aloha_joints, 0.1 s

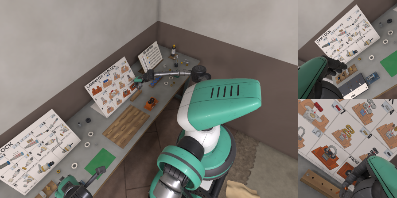R joints 80 53 -83 86 54 -53 43, 636 -271 104, 4 -2 -100, 100 0 4, 0, tips 15 38 124, 17 54 125, 6 44 71, -10 40 63, -21 39 57. L joints -1 67 63 114 81 -111 3, 328 498 381, 0 0 -100, -100 0 0, 96, tips 15 12 123, 21 -106 124, 4 -106 125, -13 -107 122, -28 -104 102. Torso joints 253. Base. Camera 12 469 1127, 37 -52 -77, -82 -57 0
[-0.023, 1.166, 1.105, 1.987, 1.412, -1.934, 0.052, 1.00, 0.015, 0.012, 0.123, 0.021, -0.106, 0.124, 0.004, -0.106, 0.125, -0.013, -0.107, 0.122, -0.028, -0.104, 0.102, 1.396, 0.923, -1.444, 1.501, 0.941, -0.916, 0.754, 0.00, 0.015, 0.038, 0.124, 0.017, 0.054, 0.125, 0.006, 0.044, 0.071, -0.010, 0.040, 0.063, -0.021, 0.039, 0.057, 0.253, 0.000, 0.000, 0.000]

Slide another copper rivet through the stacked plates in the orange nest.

[-0.023, 1.167, 1.105, 1.987, 1.412, -1.934, 0.052, 1.00, 0.015, 0.012, 0.123, 0.021, -0.106, 0.124, 0.004, -0.106, 0.125, -0.013, -0.107, 0.122, -0.028, -0.104, 0.102, 1.370, 1.044, -1.434, 1.708, 0.893, -0.961, 0.843, 0.00, 0.016, 0.042, 0.123, 0.017, 0.052, 0.124, 0.006, 0.043, 0.070, -0.010, 0.041, 0.062, -0.021, 0.040, 0.056, 0.253, 0.000, 0.000, 0.000]
